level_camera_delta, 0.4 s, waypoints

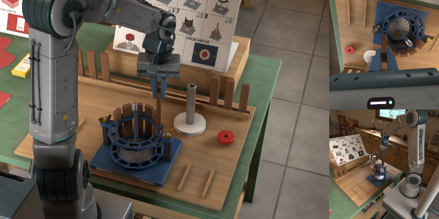R -9 921 1121, 0 100 0, -100 0 8, 11. Base. Camera 1186, 0 66 75, 100 -1 0

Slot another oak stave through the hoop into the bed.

R501559499501500501489 B500500500
